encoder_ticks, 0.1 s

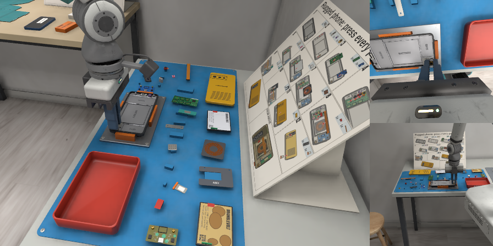R joints -21 37 127 -1 17 39, 445 144 41, 0 -1 -100, -31 -95 1, 9. Torso joints 545. Camera 502 -311 407, 17 75 -64, 98 -18 5
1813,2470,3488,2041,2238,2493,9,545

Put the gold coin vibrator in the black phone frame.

1814,2470,3488,2044,2236,2488,7,545
